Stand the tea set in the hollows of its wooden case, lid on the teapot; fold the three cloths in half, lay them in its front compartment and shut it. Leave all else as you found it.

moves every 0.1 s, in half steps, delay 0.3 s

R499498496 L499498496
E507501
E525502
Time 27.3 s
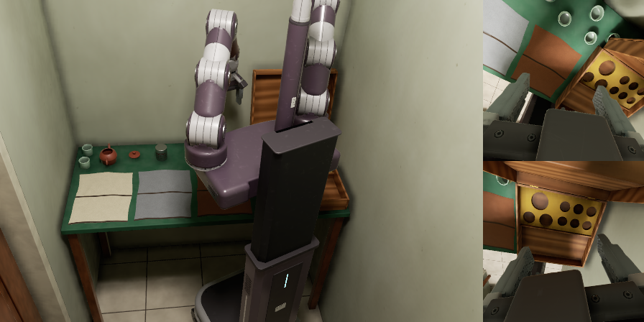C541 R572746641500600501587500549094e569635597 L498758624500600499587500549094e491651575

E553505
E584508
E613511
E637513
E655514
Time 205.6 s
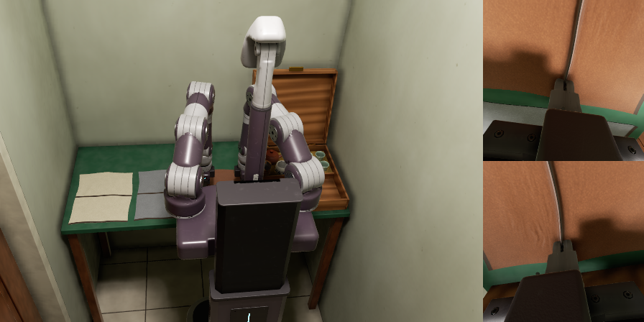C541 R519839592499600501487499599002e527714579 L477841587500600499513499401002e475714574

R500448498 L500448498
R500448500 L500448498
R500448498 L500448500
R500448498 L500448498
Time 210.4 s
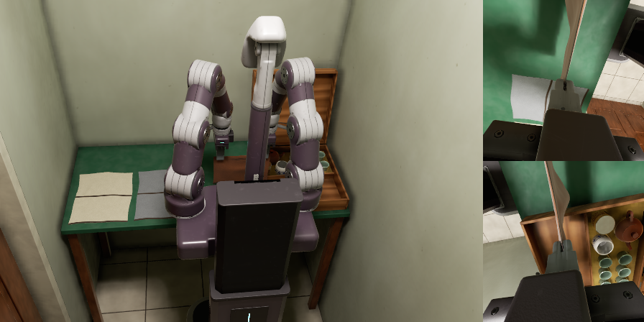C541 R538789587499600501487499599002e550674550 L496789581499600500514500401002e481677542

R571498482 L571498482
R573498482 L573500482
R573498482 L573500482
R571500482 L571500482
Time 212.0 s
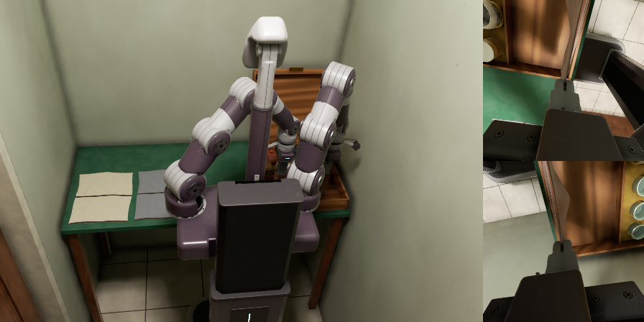C541 R596794573500600501487499599002e578674544 L553795566499600500514500401002e512687537

R499524496 L499526496
R497516504 L497520504498500500500
R496516514498500498500 L494518511
R496516518 L494516517498500500500
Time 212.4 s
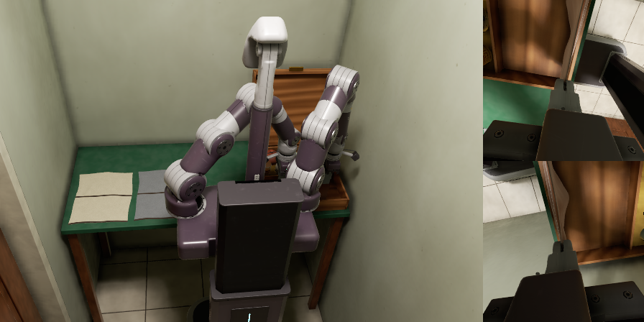C541 R597804572500600501487499599002e584681552 L554805565499600500514500401002e517693539

R495516520498500500500 L495518520498500500500
R496516518498500500500 L496518518498500500500
R496516518 L496516518
R496516516498500500500 L496516518498500498500
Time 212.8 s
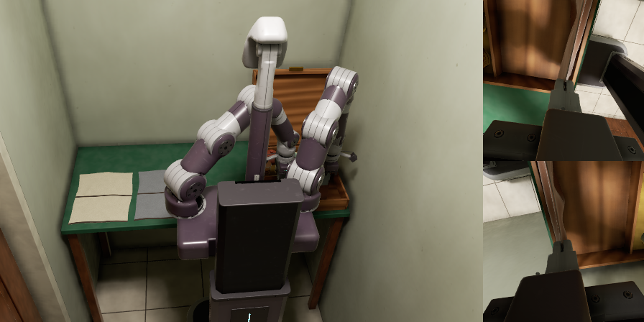C541 R596808574501600500487500599002e585684556 L553809568499600498514498401002e518697542

R496516514 L496516516
R497510510 L497510508
L498502502500500500500
hold
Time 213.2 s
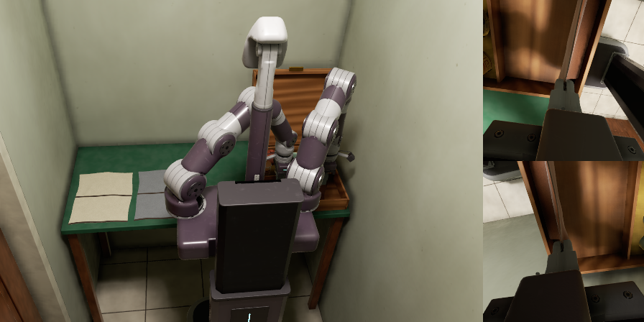C541 R596812578501600498487502599002e585688561 L553813572500600496514496401002e519701546

hold
hold
hold
R498498498 L496498497
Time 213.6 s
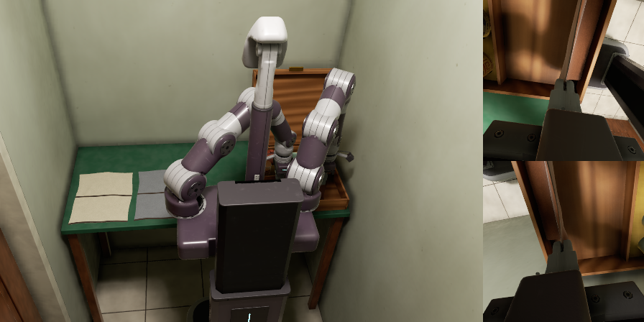C541 R595813580501600498487502599002e586689563 L553814573500600496514496401002e519702547

hold
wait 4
R498500500 L498502500
R497504504498500500500 L497504504498500500500
R497508510 L497508510
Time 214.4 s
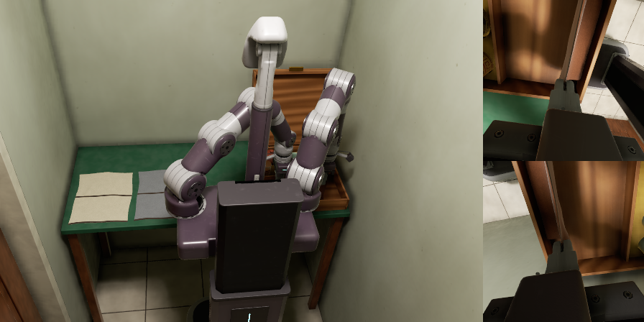C541 R595813579501600498487502599002e586689563 L553814573500600496514496401002e519702547

R498512516496500497500 L496512514496500499500
R496518518496500497500 L496518518496500499500
R495520520496500499500 L495522520496500499500
R495520520494500499500 L495522522496500499500
